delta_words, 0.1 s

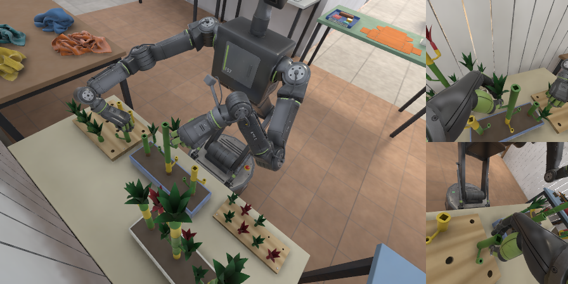R -314 776 638, 0 100 -1, 100 0 0, 20, tips 15 26 124, 24 62 126, 6 60 126, -10 40 66, -21 39 60. L -48 527 421, -48 81 33, 64 7 77, 5, tips 15 -38 124, 24 -58 125, 6 -57 125, -10 -43 55, -22 -42 50. Base. Camera 872, 10 79 61, 99 -13 0

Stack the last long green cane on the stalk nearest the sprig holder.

R right 0 close 17t500510499i499495499m500500499r500500497l500500498 L right 0 close 5t501488496i499506498m500506498r500500500l501501501 B500500500
